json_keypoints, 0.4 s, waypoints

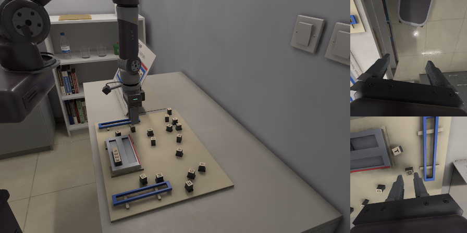R 259 -411 887, -1 1 -100, 95 32 0, 28. L 351 -16 1031, 0 0 -100, 0 100 0, 94. Base. Camera -559 -495 1381, 86 -8 -51, -9 -100 2
{"right": {"points": [259.5, -411.7, 1007.4, 235.9, -418.7, 887.5, 281.5, -403.3, 887.3]}, "left": {"points": [351.1, -16.5, 1151.0, 350.9, 40.7, 1031.1, 350.9, -73.3, 1030.9]}, "base": [0.0, 0.0, 0.000]}

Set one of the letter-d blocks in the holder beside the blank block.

{"right": {"points": [263.0, -413.4, 999.4, 239.8, -420.5, 879.5, 285.4, -405.2, 879.4]}, "left": {"points": [350.5, -16.5, 1151.1, 350.4, 40.7, 1031.1, 350.4, -73.3, 1031.0]}}
